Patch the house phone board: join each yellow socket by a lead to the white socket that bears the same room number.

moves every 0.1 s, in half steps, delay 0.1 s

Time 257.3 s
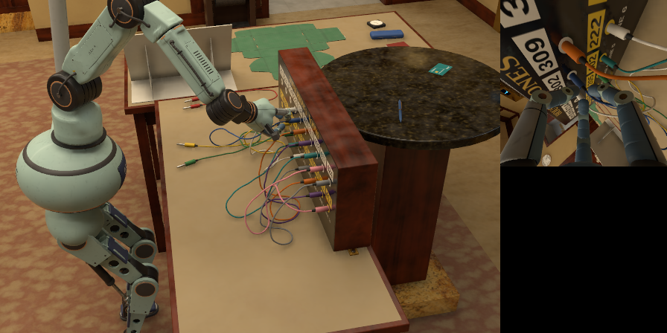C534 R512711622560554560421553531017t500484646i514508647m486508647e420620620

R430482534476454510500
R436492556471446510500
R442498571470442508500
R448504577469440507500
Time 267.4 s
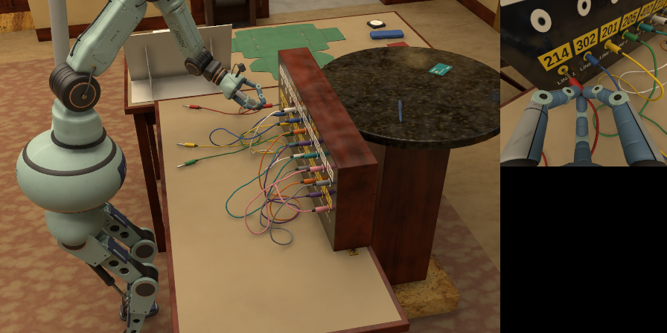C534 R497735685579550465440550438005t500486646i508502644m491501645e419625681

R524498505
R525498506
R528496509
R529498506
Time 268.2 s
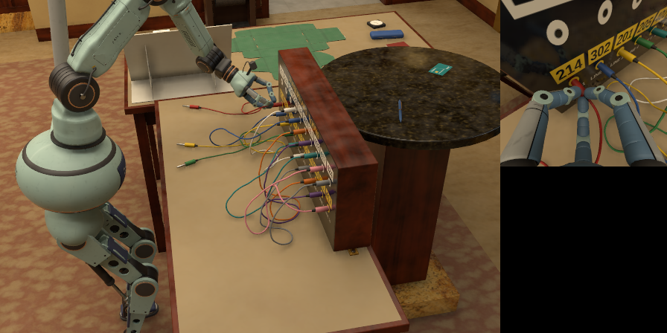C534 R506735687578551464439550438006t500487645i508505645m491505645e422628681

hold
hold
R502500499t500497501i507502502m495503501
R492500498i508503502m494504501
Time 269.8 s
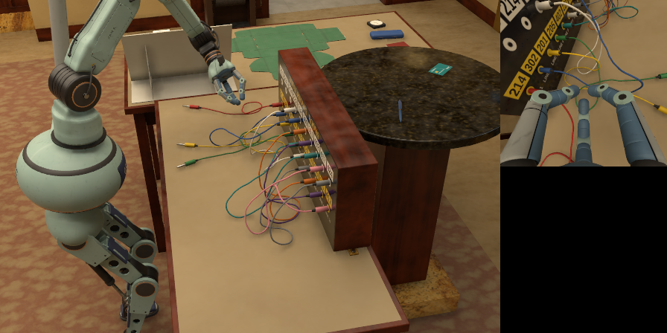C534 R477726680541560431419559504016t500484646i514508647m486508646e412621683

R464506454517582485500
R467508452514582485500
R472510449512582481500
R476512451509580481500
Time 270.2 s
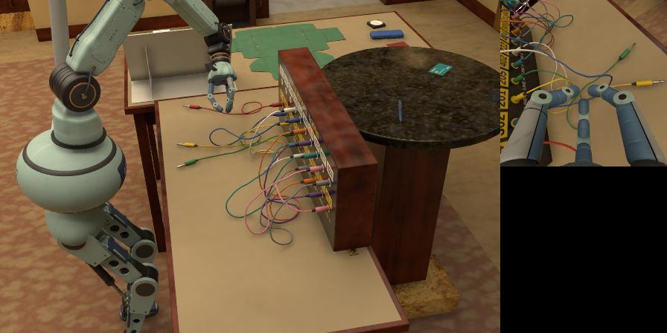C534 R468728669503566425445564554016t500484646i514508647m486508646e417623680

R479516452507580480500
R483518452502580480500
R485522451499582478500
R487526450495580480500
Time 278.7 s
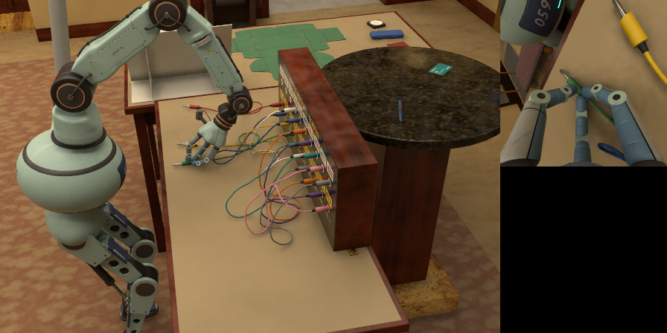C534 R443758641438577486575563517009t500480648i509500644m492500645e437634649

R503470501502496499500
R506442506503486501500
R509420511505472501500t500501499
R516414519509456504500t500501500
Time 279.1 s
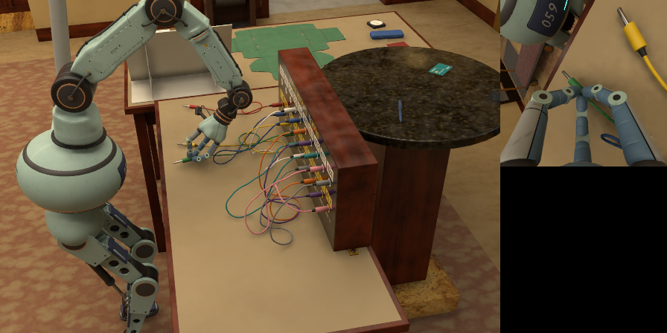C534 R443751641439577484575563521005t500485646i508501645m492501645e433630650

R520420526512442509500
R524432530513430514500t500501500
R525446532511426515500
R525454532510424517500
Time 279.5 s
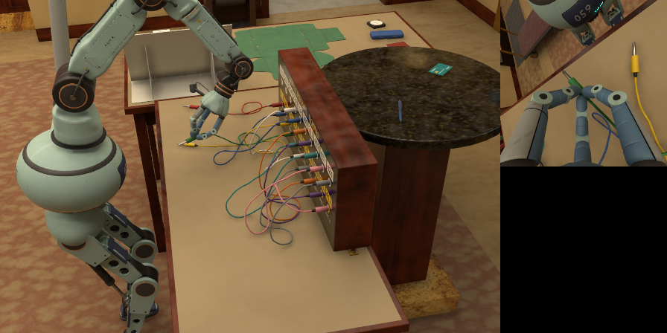C534 R448734645445577467556563554006t500485646i508501645m492501645e425621656

R525460532508424518500
R525464532507424519500
R524468530504424519500
R524470530499422519500
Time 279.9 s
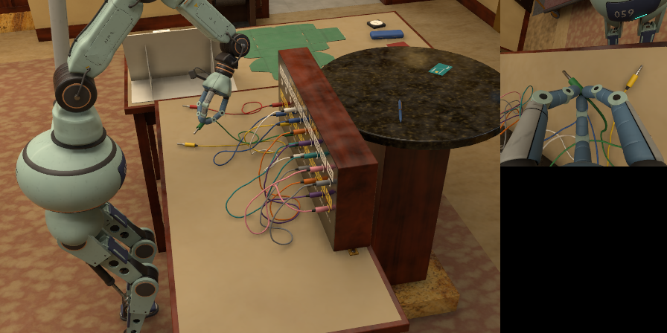C534 R454725651461574445509563577006t500485646i508501645m492501645e419619664

R523472531498422520500
R523474531495424519500
R524472530492424518500
R523472528490424515500
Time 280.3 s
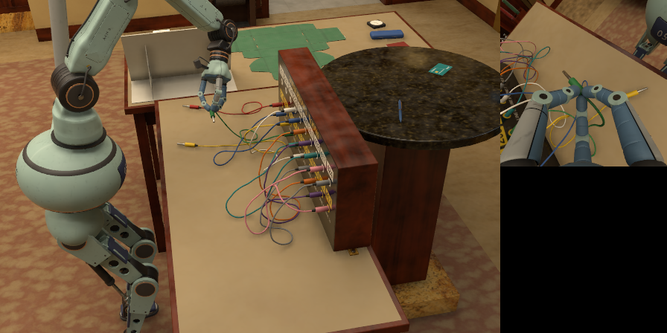C534 R460719657487569429456561566006t500485646i508501645m492501645e413616669

R525474527487424514500
R527476526486424513500
R529476525484424512500
R533478525483422510500
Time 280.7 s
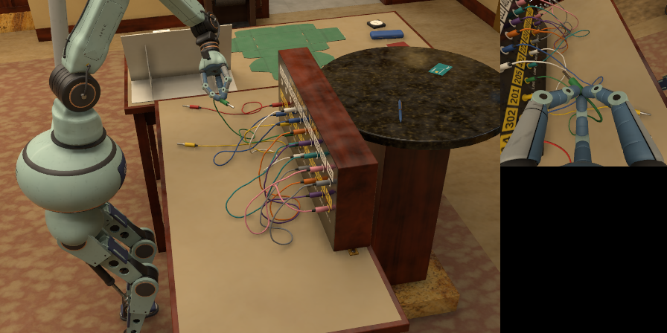C534 R467713663522563426422557526006t500485646i508501645m492501645e405611671

R538482522482424506500
R550488517483426503500
R562496515482428501500
R573510506486440499500
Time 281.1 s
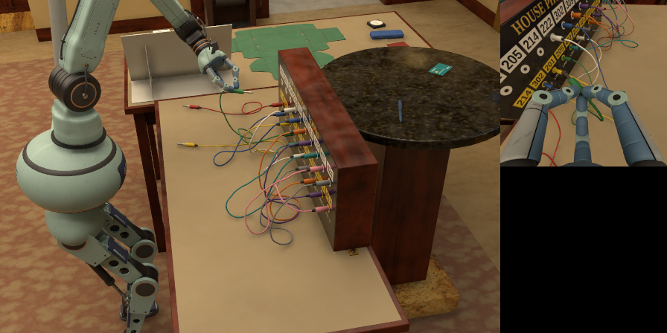C534 R476709668558557441420552471006t500485646i508501645m492501645e399607667

R579520500489456497500
R570524494495472499500
R553522492497486499500
R531514493
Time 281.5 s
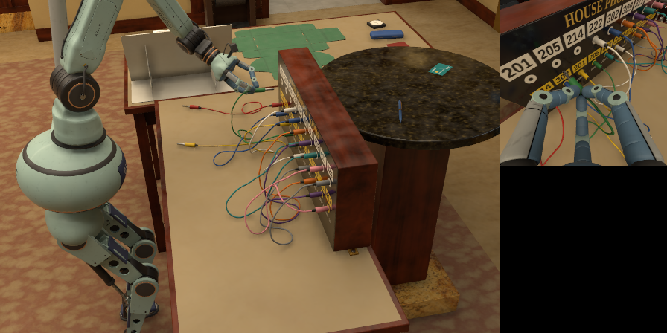C534 R492712670575552460435548441006t500485646i508501645m492501645e403608666

R516508495
R506504499
hold
hold
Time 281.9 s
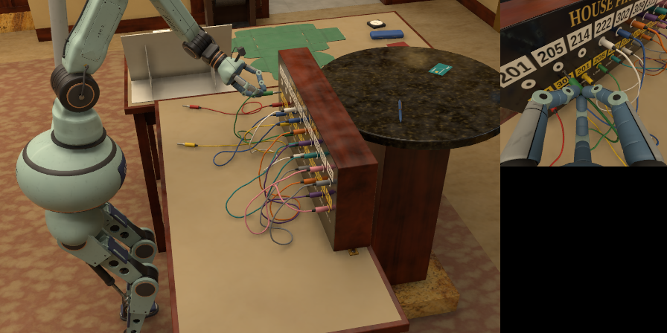C534 R497714669576552461436548440006t500485646i508501645m492501645e407610666

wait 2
R503498501501500497500
R505498504501498495500
R508500502
R511500503
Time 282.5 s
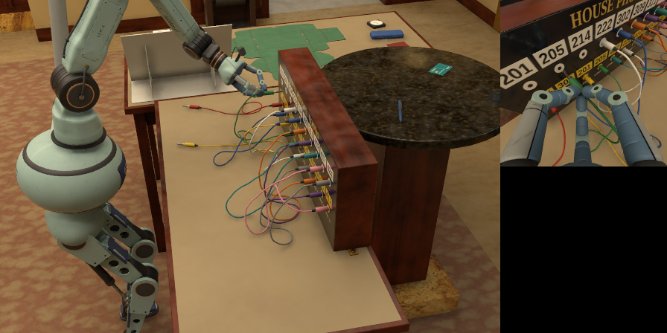C534 R498714669577550462438550440006t500485646i508501645m492501645e407611666

R515500503
R521500504
R524500505
R525498506
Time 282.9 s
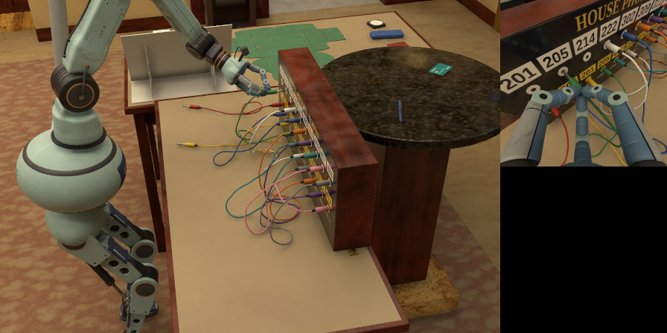C534 R501714670578550462438550440006t500485646i508501645m492501645e409612667

R525496506
R527496507
R530498508
R532498507i486495492
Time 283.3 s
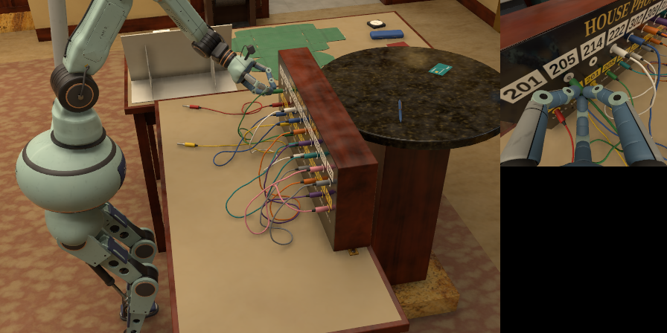C534 R505714671577550462438550440006t500485646i509503645m492503645e411613667

R531500505i486493492
R524502502
hold
R514500501
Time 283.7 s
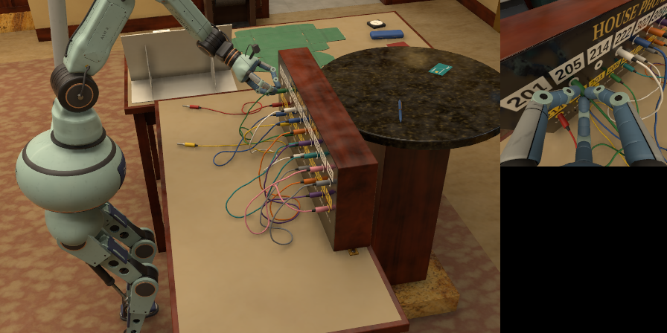C534 R508713672577550461437550440007t500486646i509505645m492506646e412615668

hold
hold
R502502499t500499500i506503501m494502501
R492502498i507503501m493503501
R492502498i508504502m492503502
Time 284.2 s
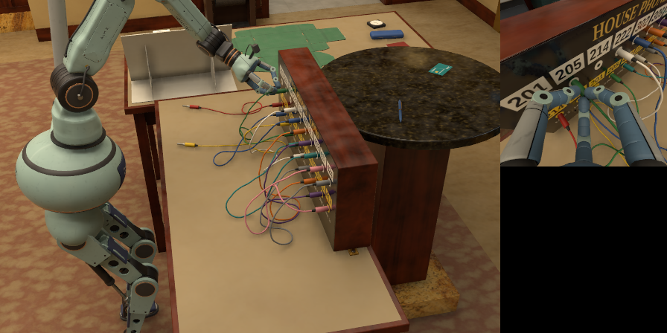C534 R508713672577550462438550440008t500485646i509505645m491506646e412614668

R491498501i504502501m496502501
R484492505500502500500i500501500m500500501
R474486511501508502500i498499500m502500500
R458480515507524505500
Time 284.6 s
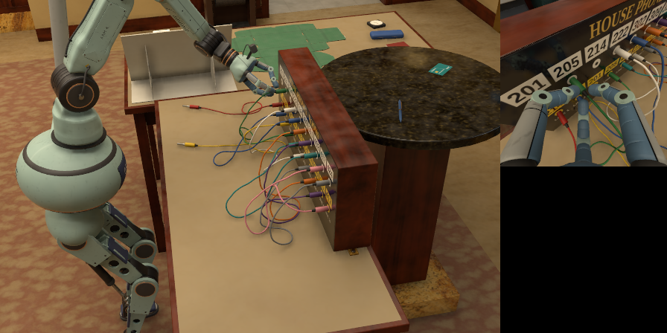C534 R506713672577550461438550440018t500485646i515509647m484508647e411613668

R445476516514542508500
R444482512518560510500
R450496506522570510500
R459504501526576508500
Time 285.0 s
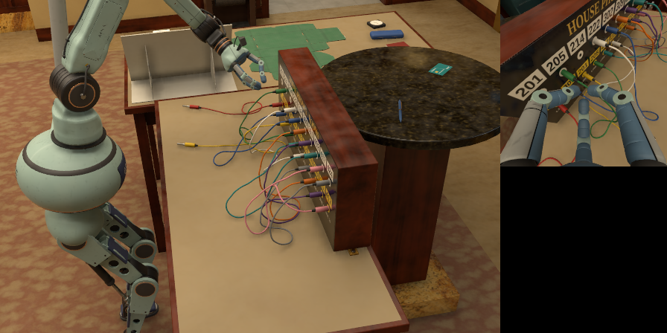C534 R495708674562557446422551465016t500485646i514508647m486508647e407612670

R465508495526580505500
R469512490527580503500
R472514488525578499500
R476514486523578496500
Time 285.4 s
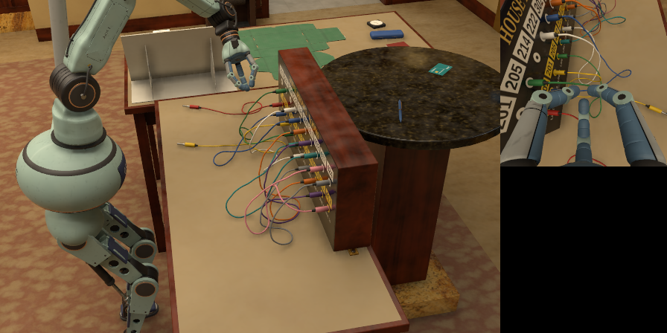C534 R486710673524571434416550523016t500485646i513508647m486508647e412616673

R477518484523580491500
R477520481520578486500
R474522480517578485500
R476522482512578484500
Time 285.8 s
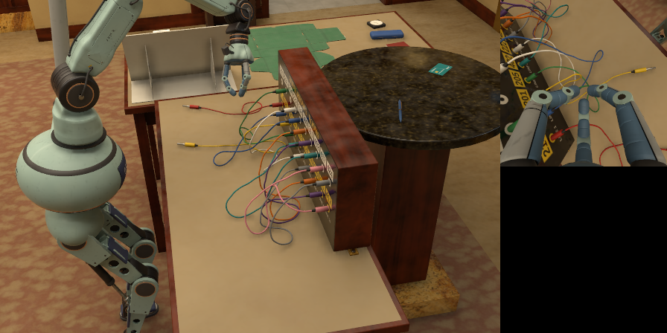C534 R480714670492581442448546572016t500485646i513508647m486508647e418620671

R477522481507578484500
R474526480503580485500
R474528480498580485500
R476528482495576487500
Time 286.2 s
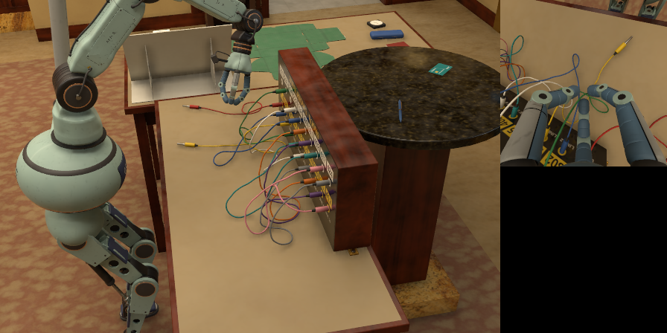C534 R473720667473586457504545589016t500485646i513508647m486508647e421621666

R474530480491576489500
R474532480489578493500
R474534480486578496500
R472536479487578501500
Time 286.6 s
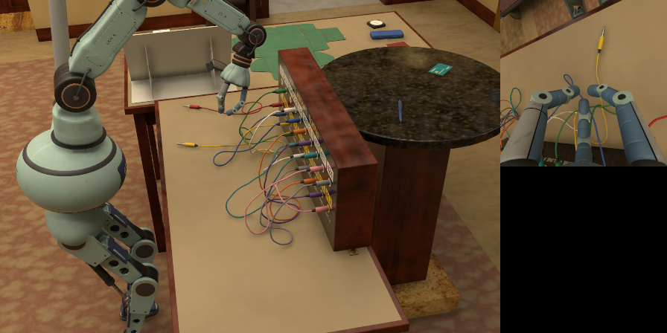C534 R468726663459587472554548569016t500485646i513508647m486508647e424622661

R472538479486578504500
R471542482488576507500
R468550481490574511500
R467556482492568514500
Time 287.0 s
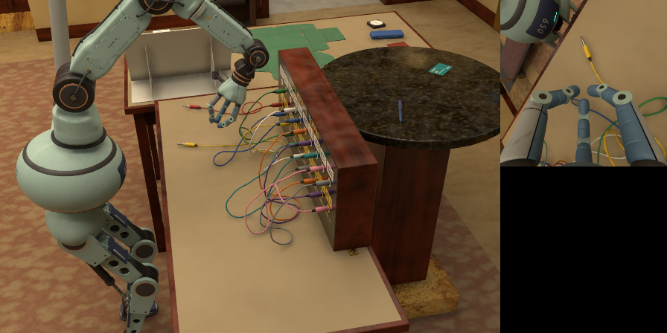C534 R461734660446583490580555523016t500485646i513508647m486508647e429626655

R469558486494560513500
R474552492498540508500
R477546497500524504500
R486530499501510502500
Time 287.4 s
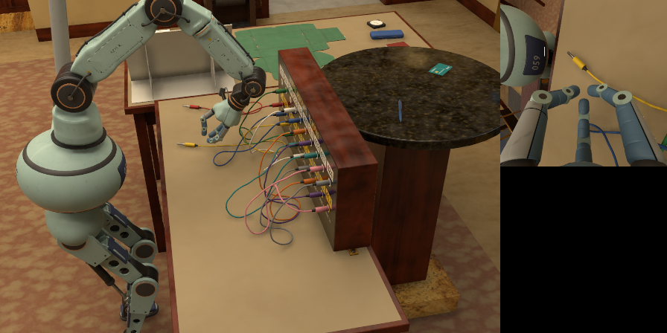C534 R454746657439578512577562485016t500485646i513508647m486508647e435632649

R493516500
R498506501500500500500
hold
hold
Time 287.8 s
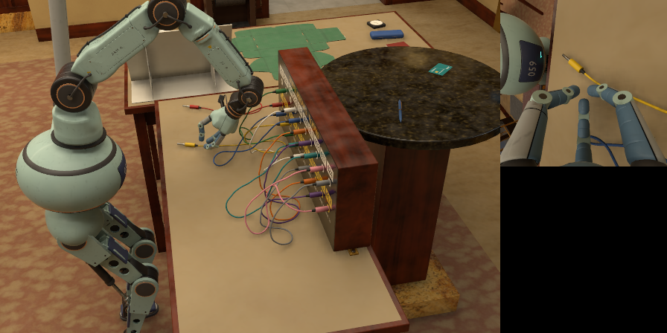C534 R452751658438577515575563482016t500485646i513508647m486508647e436634648

hold
hold
R487500510
R473502518501500502500
R462508527501498506500
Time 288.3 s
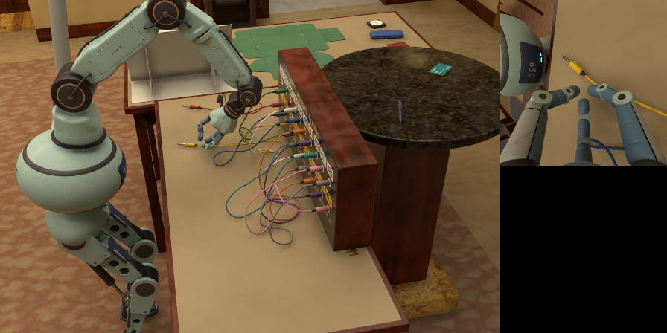C534 R450751659438577515575563482016t500485646i513508647m486508647e436633648

R459516529501498506500
R467528524
R480534514501500502500
R491528508
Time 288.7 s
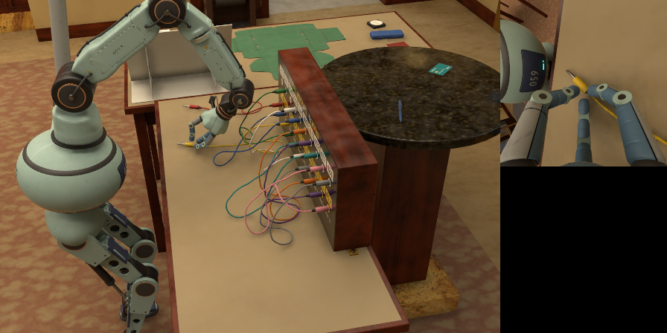C534 R443755664436575515573566483016t500485646i513508647m486508647e436633651

R497516502501500502500
R498510501i501503501
Rt500500501i502505502m499505502
Ri502506502m498506502
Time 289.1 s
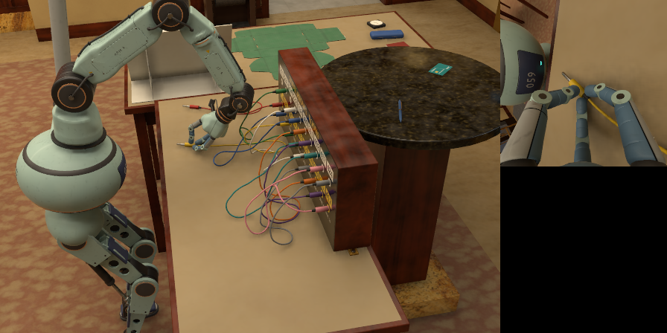C534 R442757665435574515573567483012t500484646i512504645m488503645e438636652

Ri503507502m498507502
Ri489497496m512497496
Ri480493490m521493490
Ri482493490m519494490
Rt500503499i485496492m515496492
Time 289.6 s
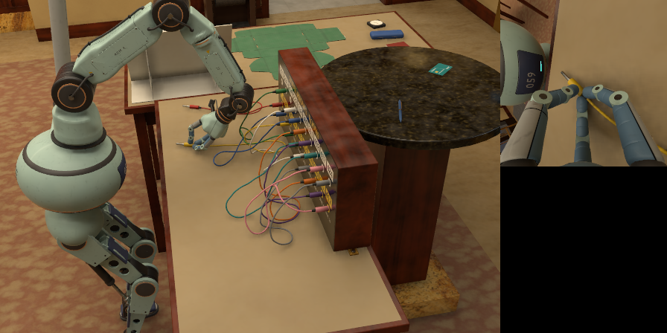C534 R442758665435574515573567483007t500483648i508502644m491502644e438636652

hold
Rm514497493
Ri486497493
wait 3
R498488501
R498470501500496500500
R505442504503484498500
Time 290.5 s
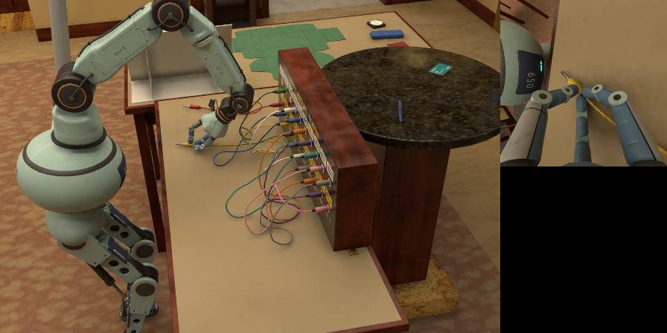C534 R442757665435574515572567483007t500483647i508501644m491501645e437636652

R510422508506468499500
R515414514510450501500t500501499
R520422518514436504500
R524436521515428505500t500501500
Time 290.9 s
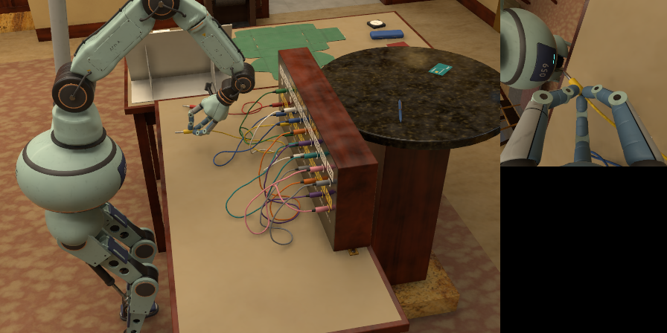C534 R444742666433574504575567503007t500484647i508501645m491501645e431628656

R522448522516424507500
R523456524515422510500
R523462524512422512500
R522468522510422513500
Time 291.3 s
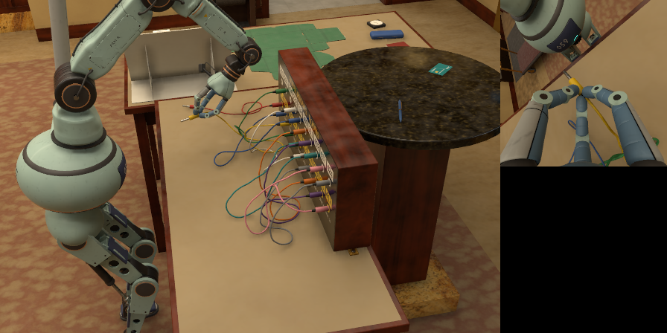C534 R449729670436573475556566550007t500484647i508501645m491501645e427626664

R520470523509420516500
R520472523507420517500
R520474523505422516500
R519476521503422517500
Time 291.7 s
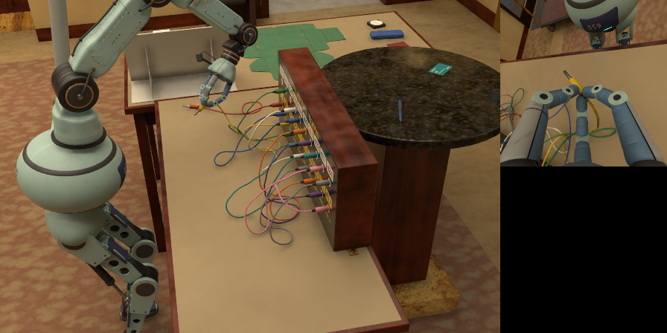C534 R454723674452569446511565575007t500484648i508501645m491501645e424626674

R519476521498422517500
R519476521496420516500
R519476521496420516500
R520476518493420516500
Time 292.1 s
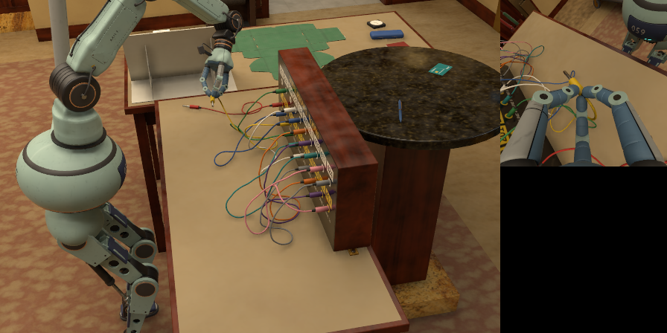C534 R460717678482565426459563566007t500484648i508501645m491501645e417623680

R521476516490422515500
R522478517488422512500
R525480515485422511500
R530482515484420509500
